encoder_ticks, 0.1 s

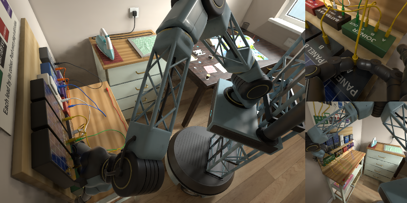R joints -27 48 55 98 -94 72 -32, 566 626 1003, 72 3 -69, -61 50 -61, 4, tips 0 -16 158, 30 94 176, 0 11 161, -30 95 176. Torso joints 447. Base. Camera 335 702 1519, 18 -64 -75, -92 -37 10
1745,2590,2672,3160,983,2870,1685,4,0,-16,158,30,94,176,0,11,161,-30,95,176,447,0,0,2048

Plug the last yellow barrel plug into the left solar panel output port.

1749,2586,2671,3172,970,2859,1699,4,0,-17,158,30,93,176,0,12,161,-30,95,176,447,0,0,2048
